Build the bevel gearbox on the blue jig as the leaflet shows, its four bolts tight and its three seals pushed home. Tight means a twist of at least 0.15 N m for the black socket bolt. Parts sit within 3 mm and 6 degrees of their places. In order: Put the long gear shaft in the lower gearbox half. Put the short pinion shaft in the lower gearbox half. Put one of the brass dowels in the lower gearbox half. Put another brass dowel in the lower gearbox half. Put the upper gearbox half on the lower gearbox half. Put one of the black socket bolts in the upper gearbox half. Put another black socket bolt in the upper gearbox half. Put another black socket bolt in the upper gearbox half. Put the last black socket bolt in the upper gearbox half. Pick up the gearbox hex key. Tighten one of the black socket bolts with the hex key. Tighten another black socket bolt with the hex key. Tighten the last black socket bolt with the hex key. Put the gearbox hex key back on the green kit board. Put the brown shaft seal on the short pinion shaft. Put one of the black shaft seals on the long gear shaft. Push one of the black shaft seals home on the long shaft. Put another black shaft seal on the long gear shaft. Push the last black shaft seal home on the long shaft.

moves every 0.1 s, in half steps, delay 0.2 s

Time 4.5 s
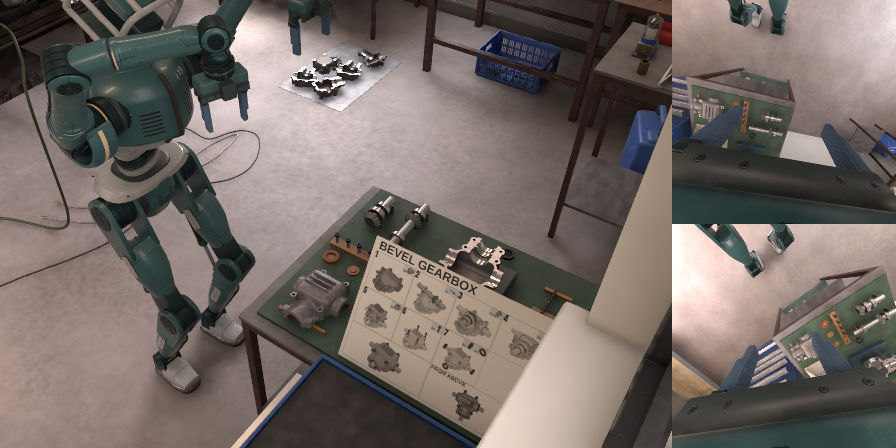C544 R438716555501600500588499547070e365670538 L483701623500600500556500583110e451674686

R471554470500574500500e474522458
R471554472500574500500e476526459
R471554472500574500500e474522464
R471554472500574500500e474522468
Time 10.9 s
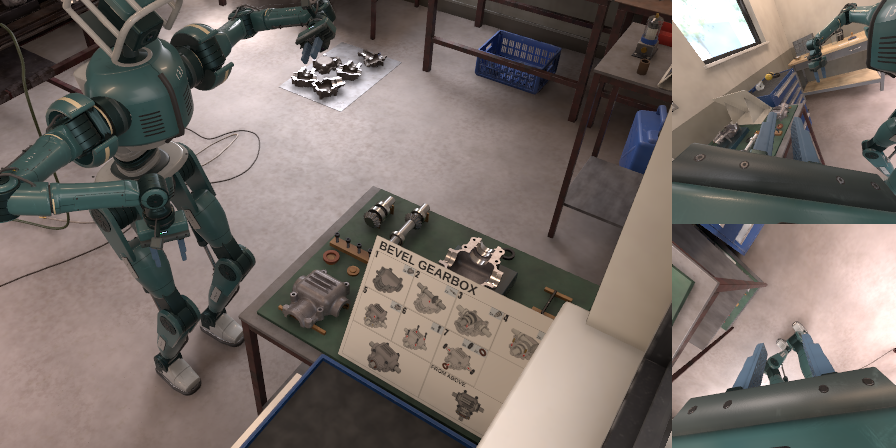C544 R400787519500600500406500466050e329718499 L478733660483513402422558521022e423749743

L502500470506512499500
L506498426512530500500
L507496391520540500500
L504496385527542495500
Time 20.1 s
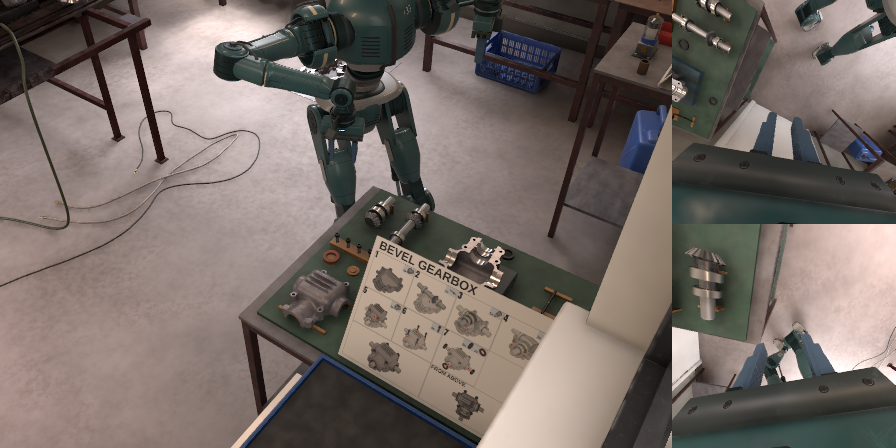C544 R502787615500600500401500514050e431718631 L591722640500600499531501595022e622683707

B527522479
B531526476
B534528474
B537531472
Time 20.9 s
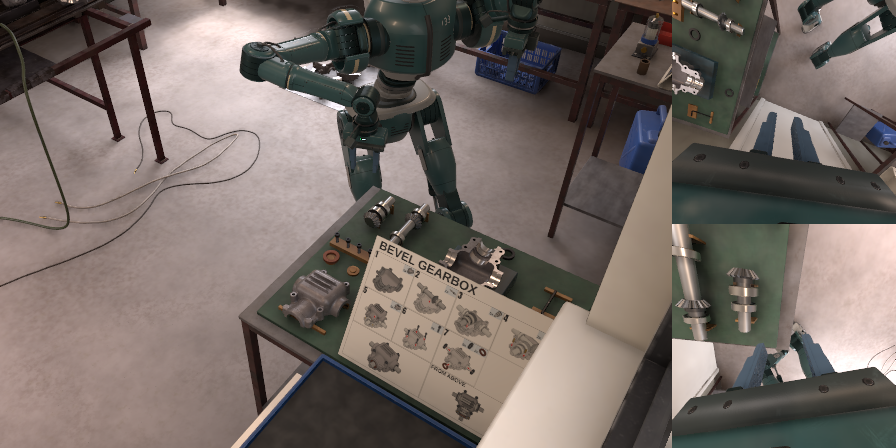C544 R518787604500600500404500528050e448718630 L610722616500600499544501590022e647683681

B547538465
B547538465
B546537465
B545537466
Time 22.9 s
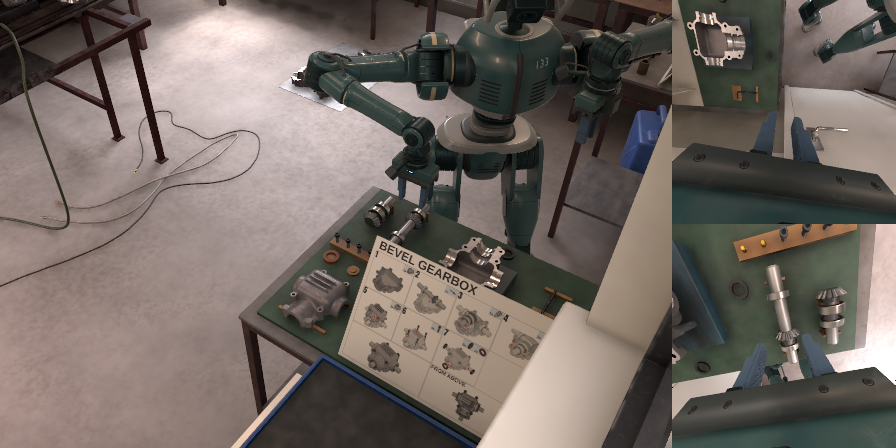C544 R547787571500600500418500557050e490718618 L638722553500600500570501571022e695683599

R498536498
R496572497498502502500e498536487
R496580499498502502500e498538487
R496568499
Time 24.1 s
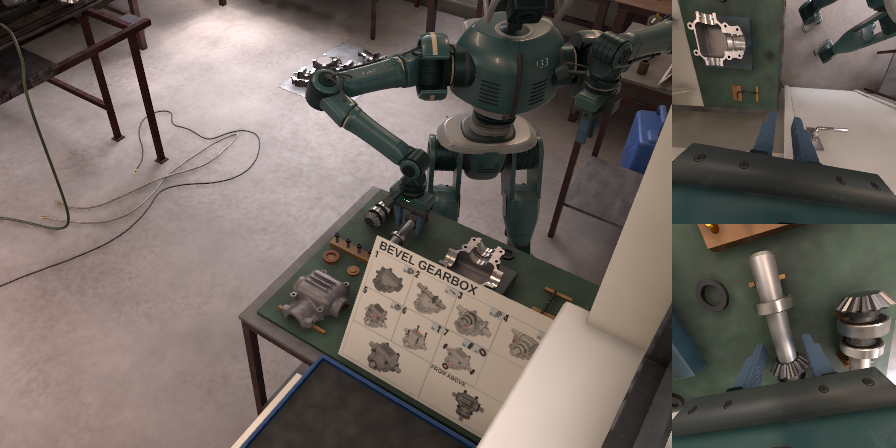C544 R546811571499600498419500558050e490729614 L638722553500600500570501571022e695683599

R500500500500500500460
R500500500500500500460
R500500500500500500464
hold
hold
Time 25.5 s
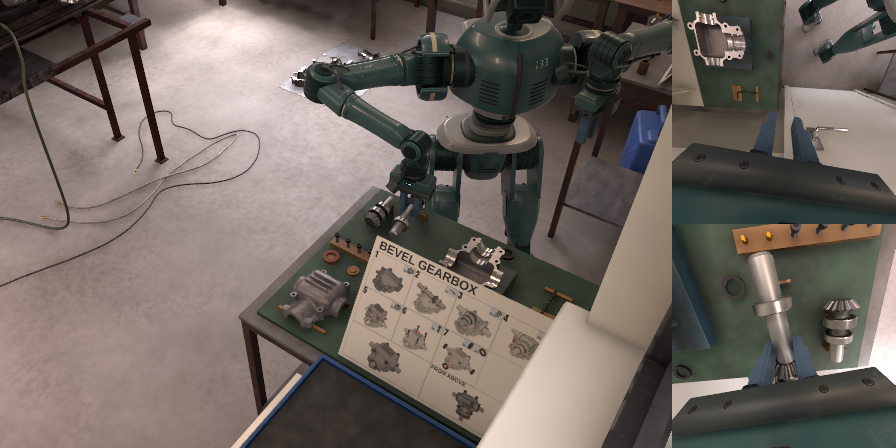C544 R546794571499600499410499544025e489725617 L638722552500600500570500571022e695683599

R544440429500440500500e548460434
R557468415500440500500e561470420
R561484408500440500500e567480419
R561492408500440500500e573490421
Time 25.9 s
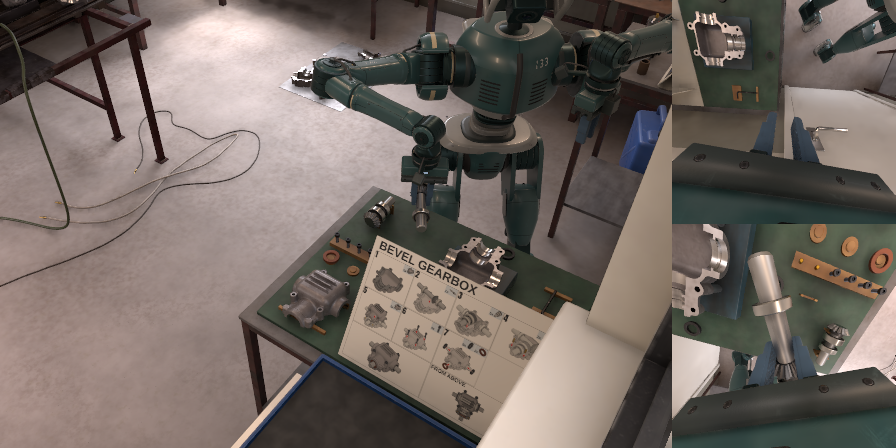C544 R553779560499600500400499501025e494718610 L638722552500600500570500571022e695683599

R561492406500440500500e575496427
R561492408500440500500e581500432
R561492408500440498500e584508437
R559496408498440498500e589516440
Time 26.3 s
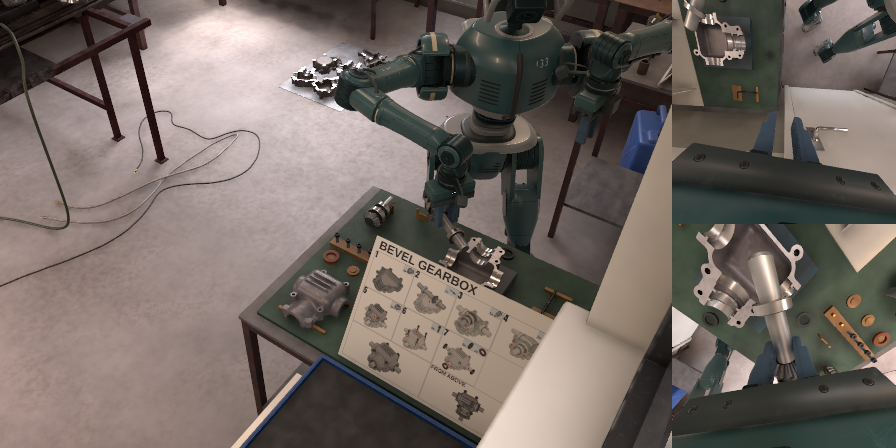C544 R565779540499600500409500458025e509715593 L638722552500600500570500571022e695683599

R556502413498442500500e589518450
R541518439498456500500e570520463
R523528464498472500500e541522479
R507522485500486500500e518516491
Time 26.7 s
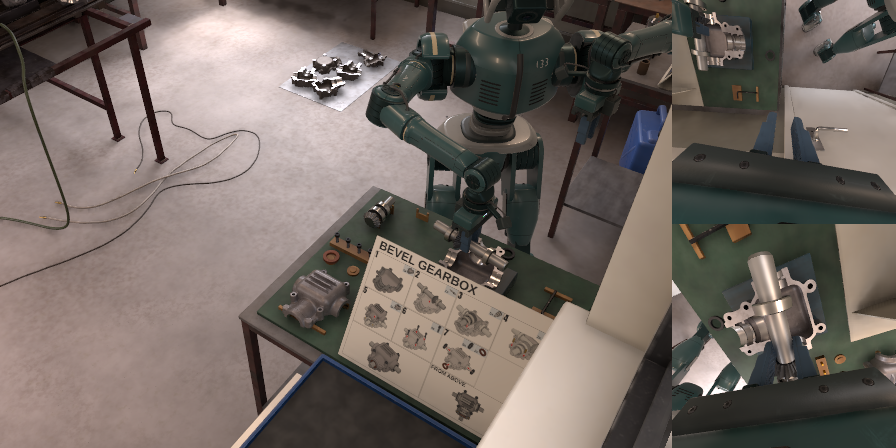C544 R578780522500600501435500424025e528719581 L638722552500600500570500571022e695683599

Re504504499
hold
hold
hold
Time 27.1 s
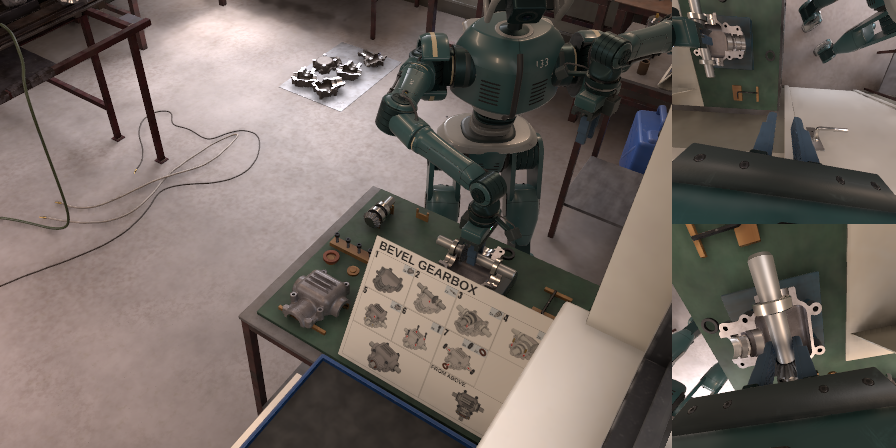C544 R579785519500600501443501418025e534723578 L637722552500600500570500571022e695683599

hold
hold
R500490502
hold
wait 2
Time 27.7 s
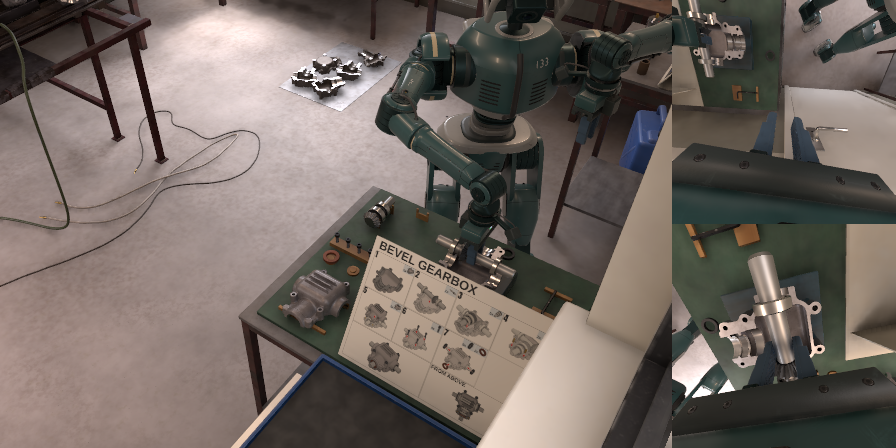C544 R579785519500600501442500418025e534722578 L638722552500600500570500571022e695683599

R498494502498500500500
R495496503497502495500
R495498505495502493500
R497500506
R497502504
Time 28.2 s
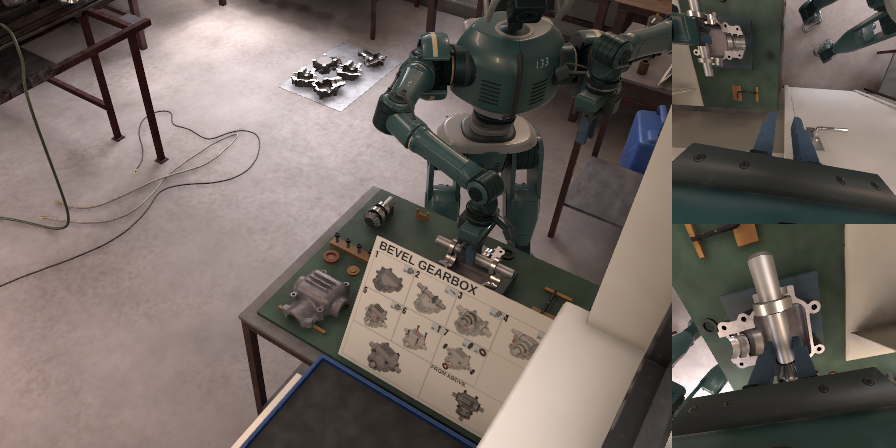C544 R579785519502600499442500419025e532723579 L638722552500600500570500571022e695683599

R500504502
R500504500
R500504500
R502502502
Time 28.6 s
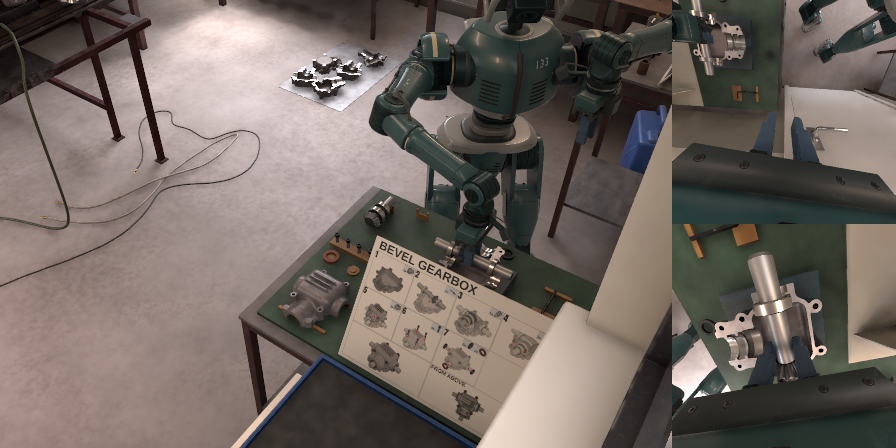C544 R578788520503600498442500419025e530723579 L638722552500600500570500571022e695683599

R502502502
R500502502
R500504500
R500504500
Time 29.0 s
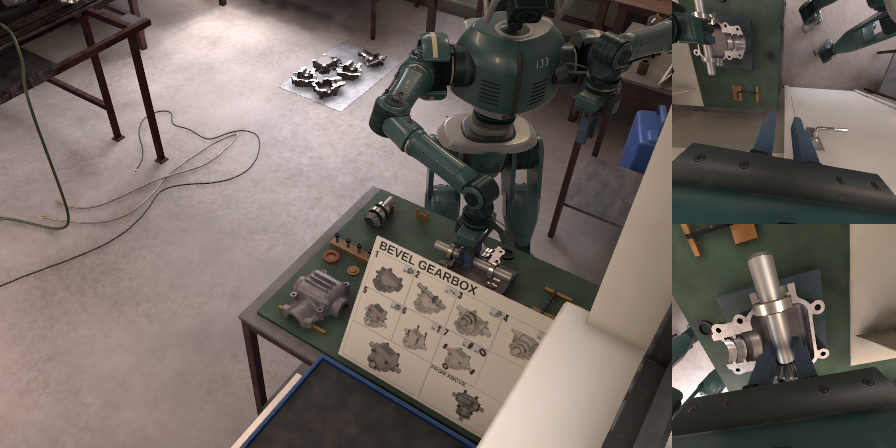C544 R578790520503600498442500419025e530725579 L638722552500600500570500571022e695683599

R502502500
R500502502
R500502502
R500506502
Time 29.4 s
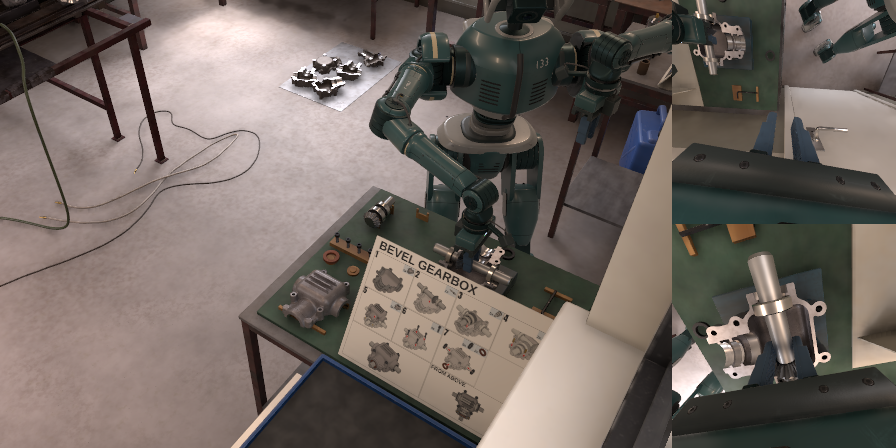C544 R578792519503600498442500419025e530726579 L638722552500600500570500571022e695683599

R502504500
R502502502
R500502502
R500502502
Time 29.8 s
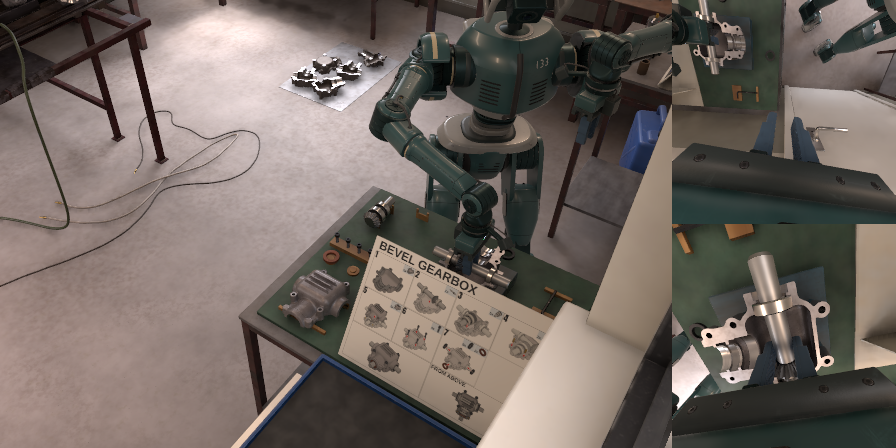C544 R578795520503600498442500419025e530727579 L638722552500600500570500571022e695683599

R502504502
hold
hold
R500494502
hold
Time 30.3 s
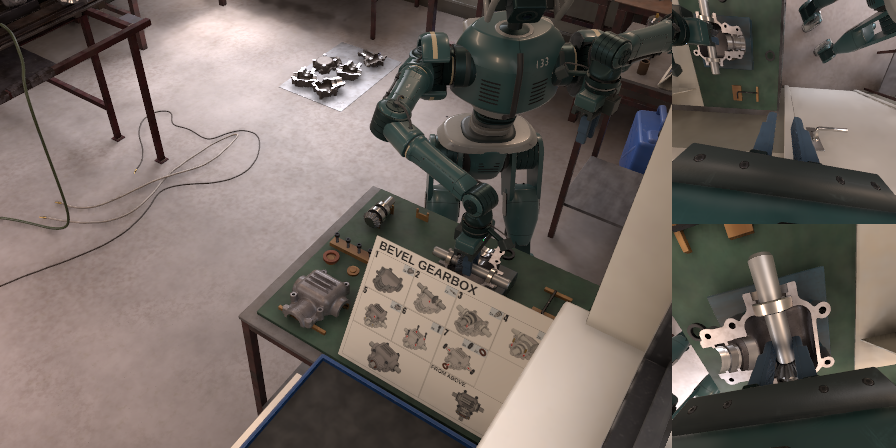C544 R578795520503600498442500419025e531727578 L638722553500600500570501571022e695683599

hold
hold
hold
hold
R500492502500500500500
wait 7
R500498502500500500512
hold
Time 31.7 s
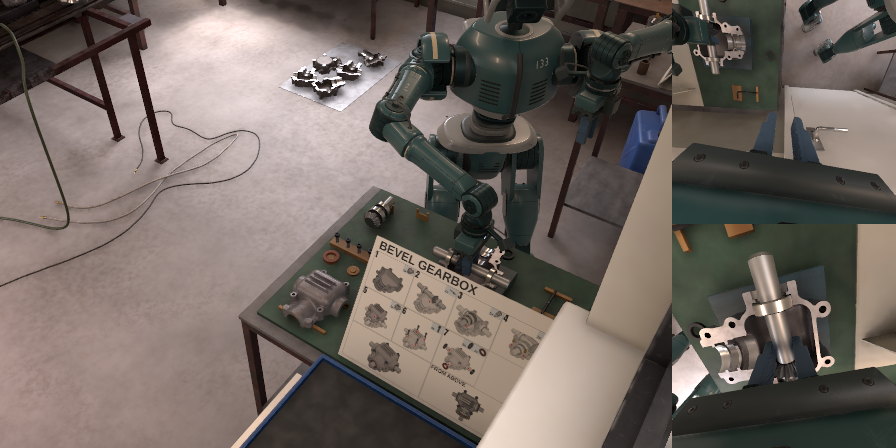C544 R578795520503600498442500419025e530727579 L638722552500600500570500571022e695683599

R500500502
hold
hold
hold
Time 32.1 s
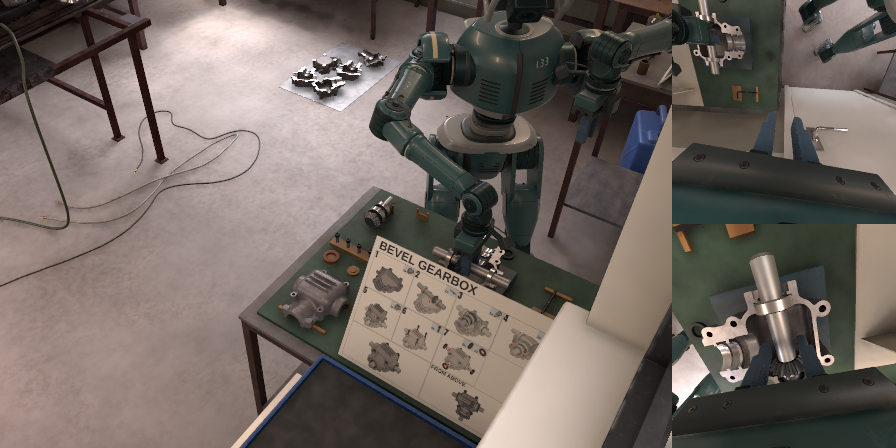C544 R578795520503600498442500419037e530727579 L638722553500600500570501571022e695683599

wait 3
R502502500498500498500
hold
R500502498
hold
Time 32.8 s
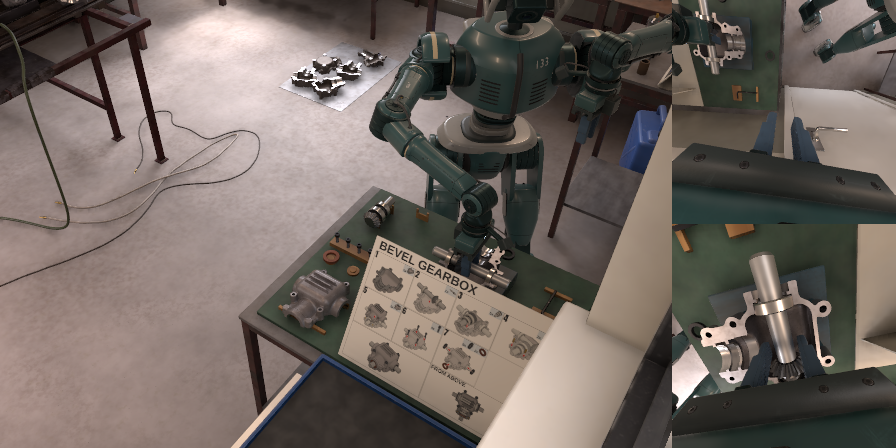C544 R578795520503600498442500419037e530727579 L638722553500600500570501571022e695683599

hold
R500486500
R500470500
R500454500
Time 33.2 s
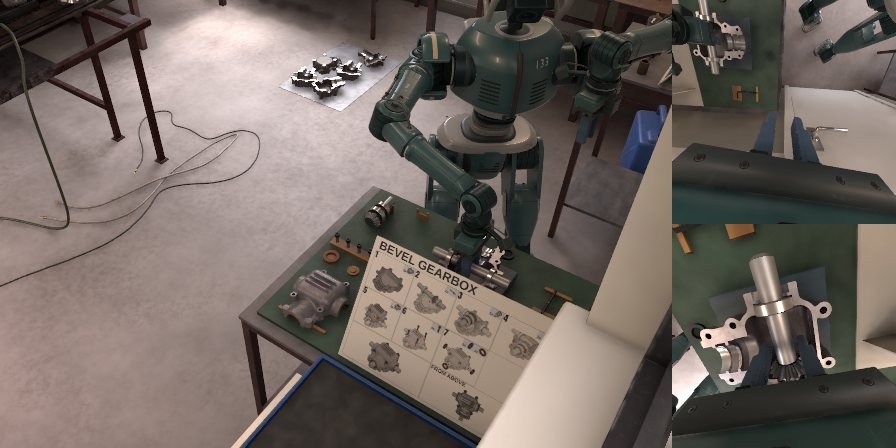C544 R578795520504600498442500419037e530728579 L638722553500600500570501571022e695683599

R496448507500500500481
R475448534500500502500
R453458564502500502500
R439474584
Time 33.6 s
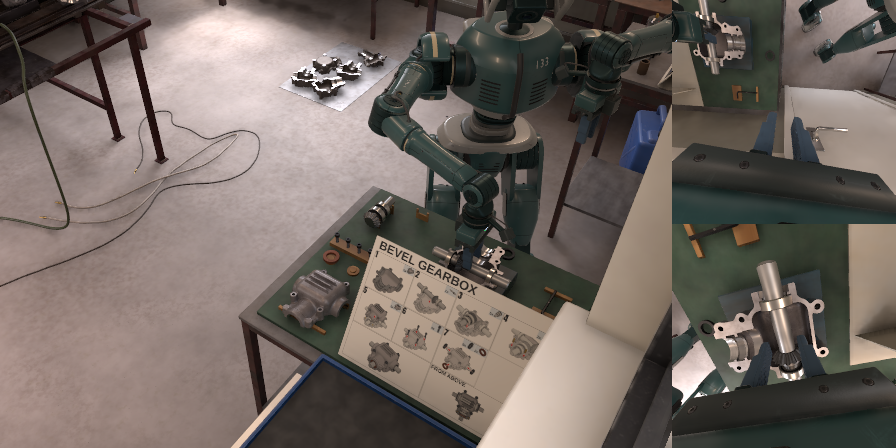C544 R578787520504600498442500419036e529724580 L638722553500600500570501571022e695683599

R433488593
R432498595
R432500595502500502500
R432502595e428502578
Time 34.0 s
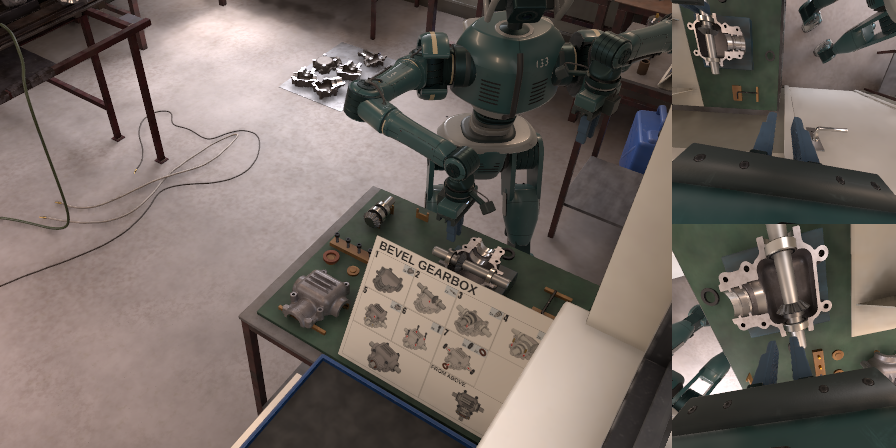C544 R567781536503600498442500419018e512720590 L638722553500600500570501571022e695683599

R432502595e432504585
R432502597
R432502595504500501500
R432504595504500503500
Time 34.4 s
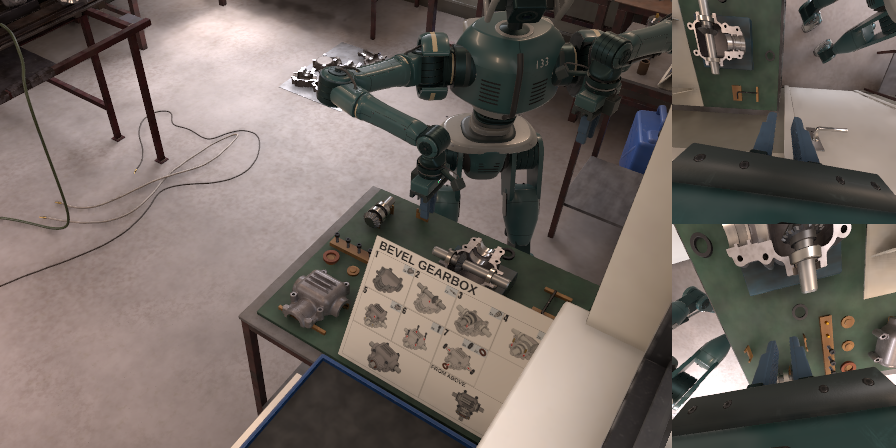C544 R553781555502600498442499419018e496721607 L638722553500600500570501571022e695683599

R432510595
R435524591
R441544582
R458574559
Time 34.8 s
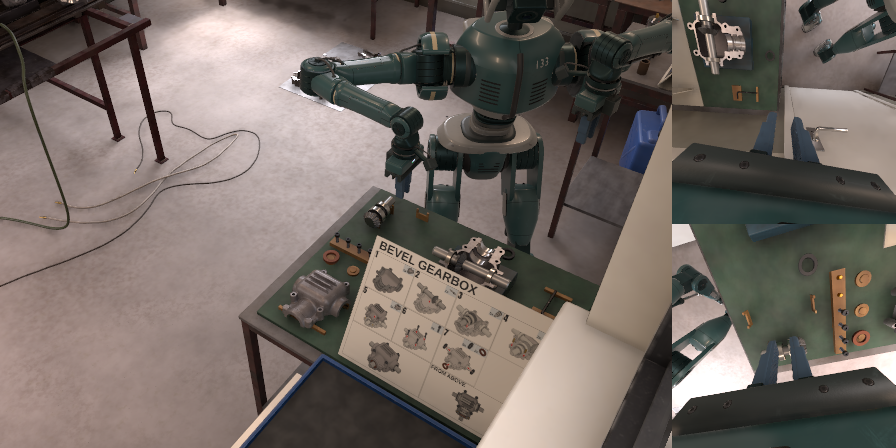C544 R539781575501600498442500419018e484727628 L638722553500600500570501571022e695683599

R477590534502500502500
R491564515
hold
hold
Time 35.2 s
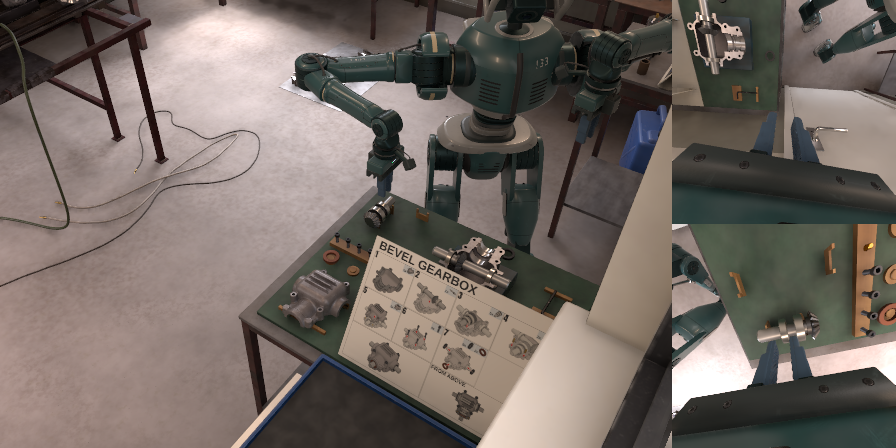C544 R530795588501600499442500419018e481735645 L638722553500600500570501571022e695683599

hold
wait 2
R500500498
hold
hold
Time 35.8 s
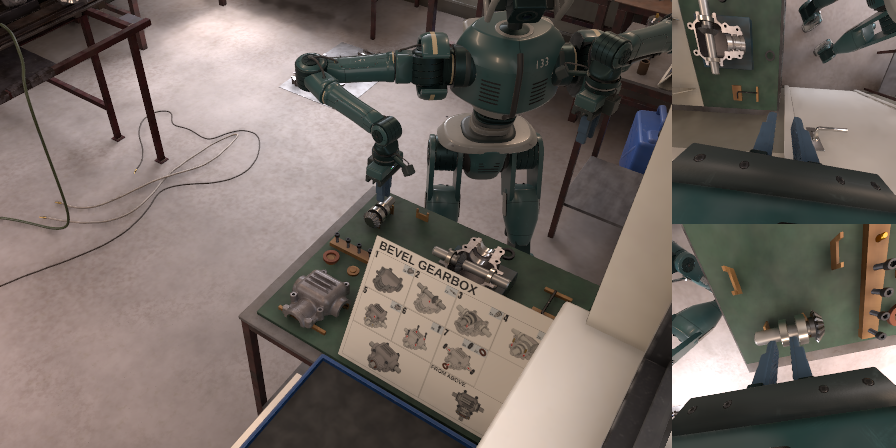C544 R529798588500600499442500419018e481735646 L638722553500600500570501571022e695683599

hold
R498512500
R498526498498498502500
R498532498
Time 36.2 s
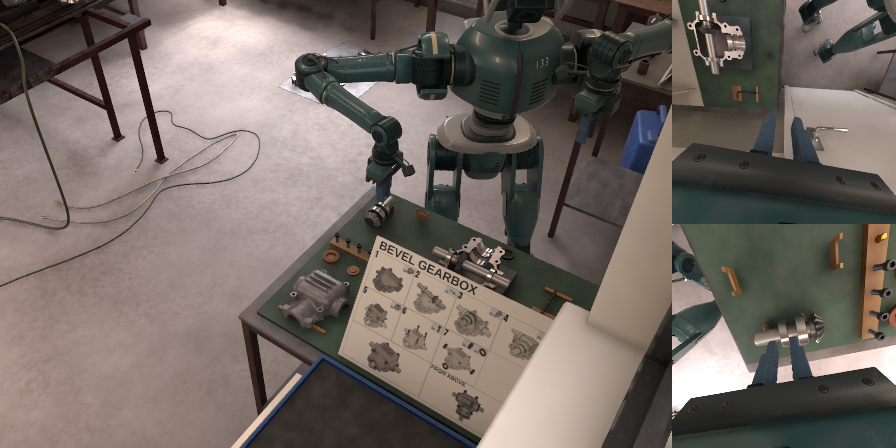C544 R529798588500600499442499419018e481735645 L638722553500600500570501571022e695683599

R500528500500498502500
R500516500
hold
hold
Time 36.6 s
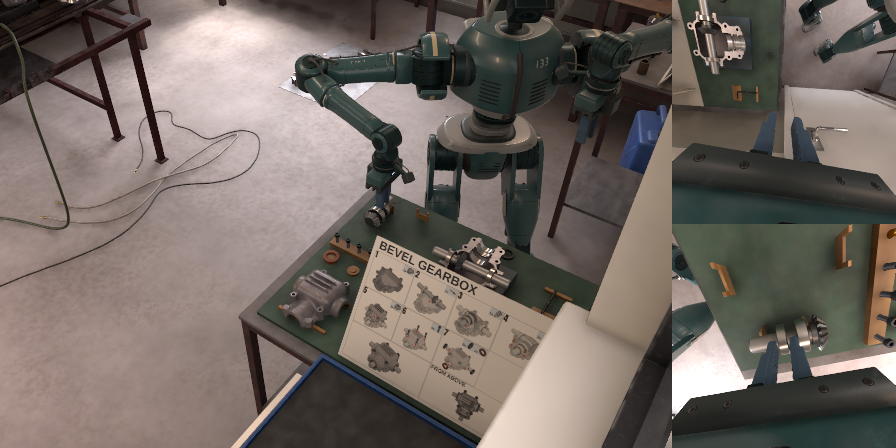C544 R529804588499600499443498418018e481735644 L638722553500600500570501571022e695683599

R500500500500500500483
hold
hold
hold
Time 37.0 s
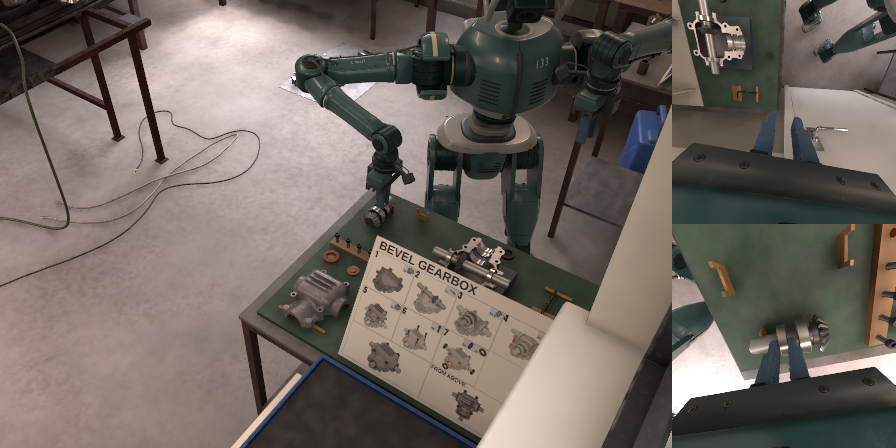C544 R529804588499600499443498418013e481735644 L638722553500600500570501571022e695683599

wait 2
R500478500
R500454500
R500422498
R502402498
R505386495
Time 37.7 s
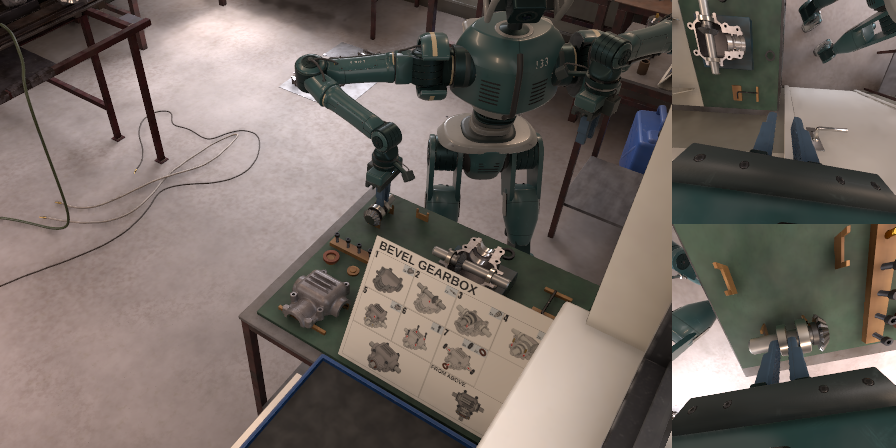C544 R529801588499600499443499418013e481735645 L637722552500600500570500571022e695683599

R512390490
R532412470
R557438450500502500500e517448414
R574464435e529442396
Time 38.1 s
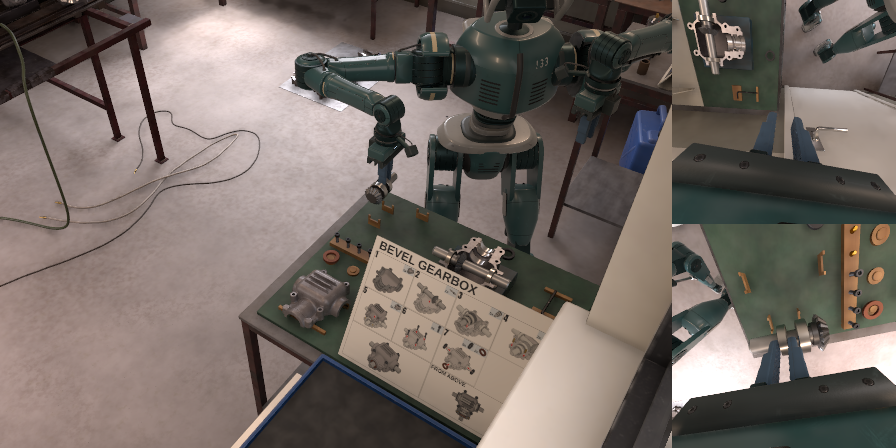C544 R530780587499600499443499418013e481733643 L637722553500600500570500571022e695683599

R579480430e539448394
R581494432e546460399
R581494428e556464401
R581496428e561470408
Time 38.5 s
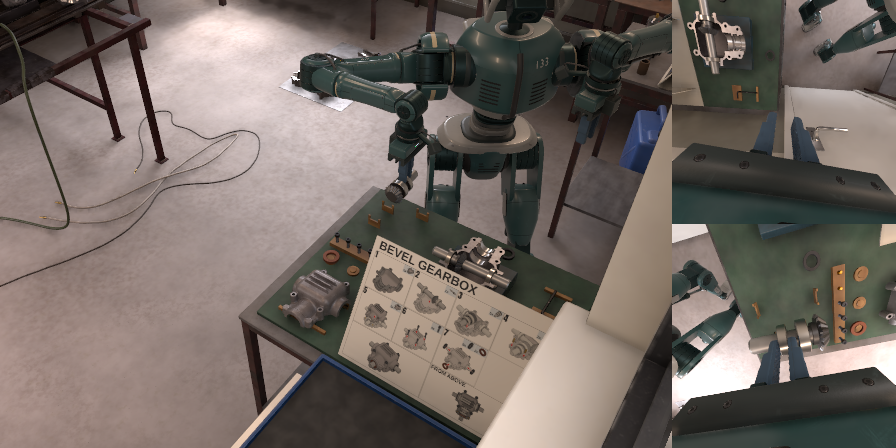C544 R544772575500600500442500418013e487723623 L638722552500600500570500571022e695683599

R583494429e566478413
R583494431498500500500e570478422
R583494431
R581496428498500500500
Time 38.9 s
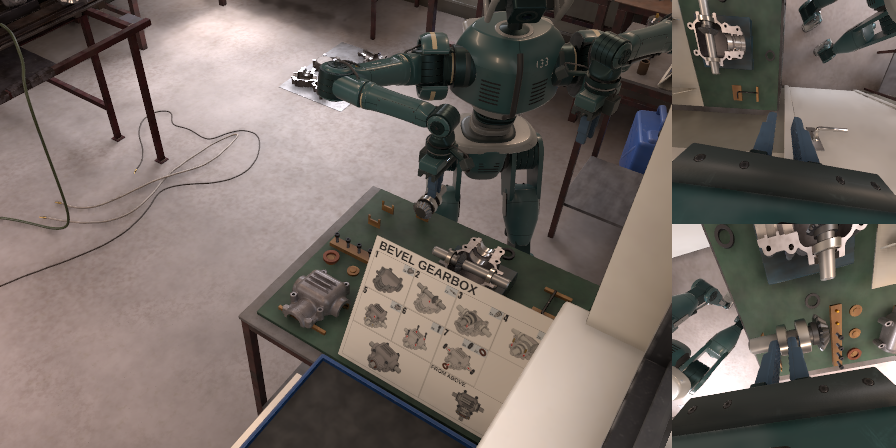C544 R561772560499600500442500418013e500716603 L638722552500600500570500571022e695683599

R581496428
R579502430
R576510435498500498500
R554528455
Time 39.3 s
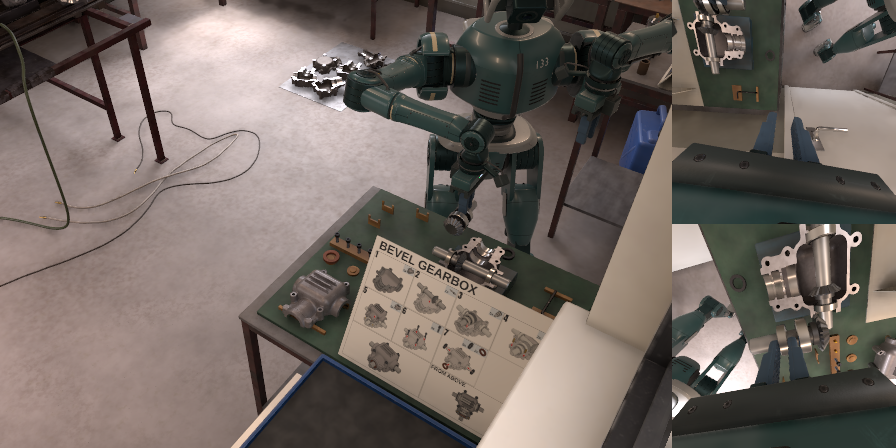C544 R578772546500600500442500418013e517714588 L638722552500600500570500571022e695683599

R527538477
R505528493
hold
hold
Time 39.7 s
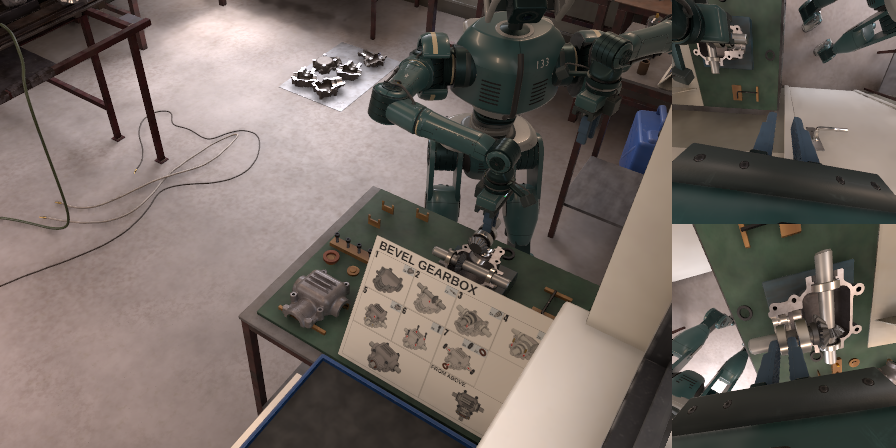C544 R590778536501600500442501418013e529718581 L638722552500600500570500571022e695683599

R500494500500500502500
hold
hold
hold
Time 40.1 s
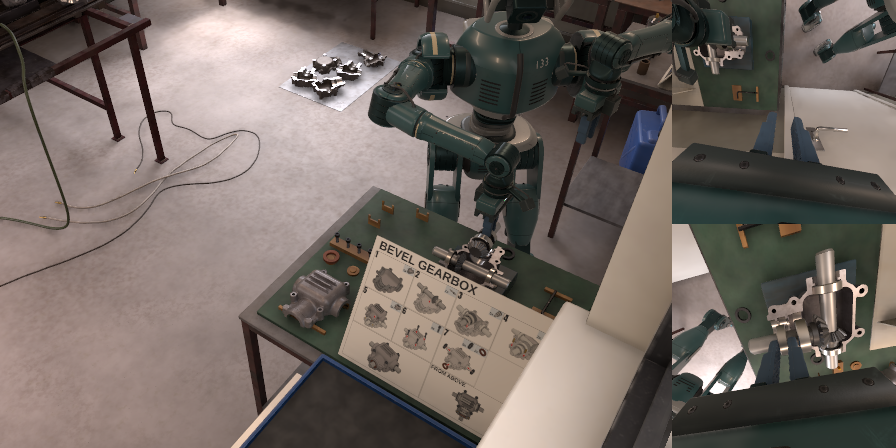C544 R590779536501600500442501418013e529718580 L638722552500600500570500571022e695683599

hold
hold
R500494502
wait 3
R502496500498500502500
R502500500495500503500
R502504500
R502506500
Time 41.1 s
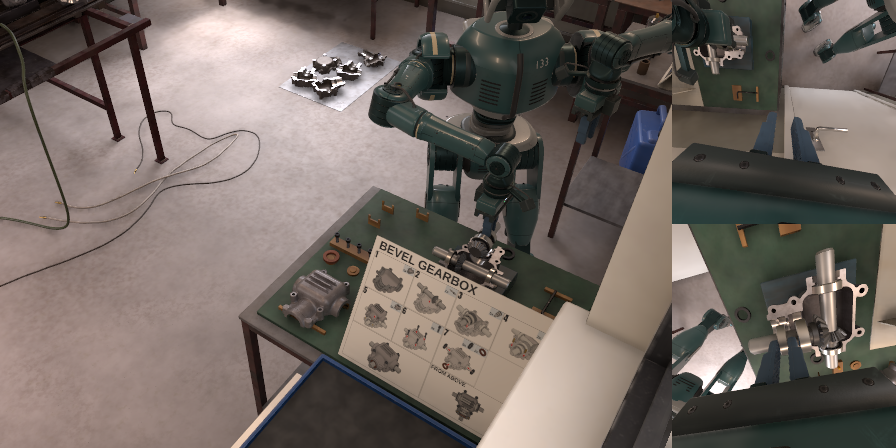C544 R590780536500600500442500418013e529718580 L638722552500600500570500571022e695683599

R500506500
R500506500
R500506500
R500506500
